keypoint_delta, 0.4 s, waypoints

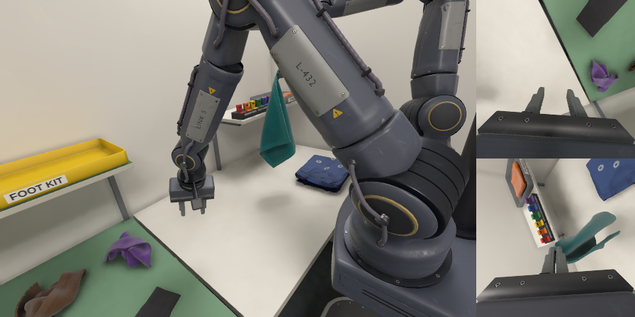R 145 51 811, -28 71 65, 27 71 -65, 3. L -167 379 514, -21 93 30, -96 -14 -23, 44. Base. Camera 563, -4 41 91, 100 9 0

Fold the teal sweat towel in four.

R467507510535503508528497512 L531504542481483516478492521 B500500500
